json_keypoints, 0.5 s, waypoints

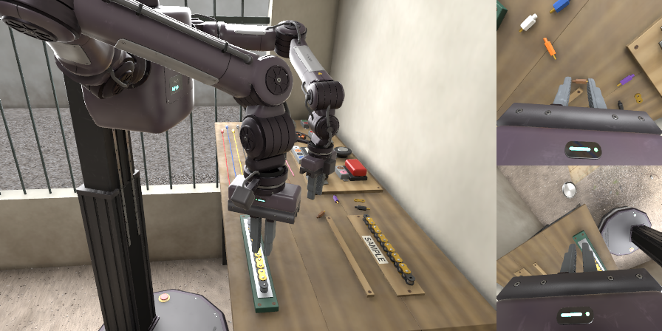R 424 -339 192, 0 0 -100, -100 9 0, 10. L 493 89 72, 0 0 -100, 49 87 0, 28. Base. Camera 514 -845 596, -21 88 -44, 97 24 2
{"right": {"points": [423.7, -339.4, 312.3, 439.0, -340.7, 192.3, 408.9, -338.0, 192.3]}, "left": {"points": [493.8, 89.2, 191.9, 504.9, 109.6, 71.8, 481.8, 68.1, 72.0]}, "base": [0.0, 0.0, 0.000]}

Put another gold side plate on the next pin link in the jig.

{"right": {"points": [424.0, -339.2, 312.2, 439.2, -340.4, 192.2, 409.1, -337.7, 192.2]}, "left": {"points": [631.9, 201.1, 173.3, 629.6, 225.2, 53.4, 634.7, 178.0, 53.2]}, "base": [-0.1, -0.1, 0.000]}
